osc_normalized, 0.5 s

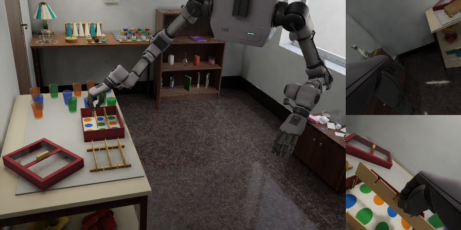R 372 -614 115, 17 -9 -98, 78 -59 19, 0, tips 15 42 123, 21 54 125, 5 52 125, -12 43 55, -28 41 51. L 350 320 193, 0 0 -100, -96 28 0, 96, tips 15 12 123, 26 -105 124, 5 -106 125, -16 -106 122, -40 -102 103. Base. Camera 1550 394 862, -81 -38 -45, -45 89 6

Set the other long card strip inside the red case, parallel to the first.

[-0.003, -0.002, -0.055, -0.042, 0.039, 0.011, 1.00, 0.000, 0.000, 0.000, 0.000, 0.000, 0.000, 0.000, 0.000, 0.000, 0.000, 0.000, 0.000, 0.000, 0.000, 0.000, 0.000, 0.000, 0.000, 0.000, 0.000, 0.000, -1.00, 0.000, 0.000, 0.000, 0.000, 0.000, 0.000, 0.000, 0.000, 0.000, 0.000, 0.000, 0.000, 0.000, 0.000, 0.000, 0.000, 0.000, 0.000]
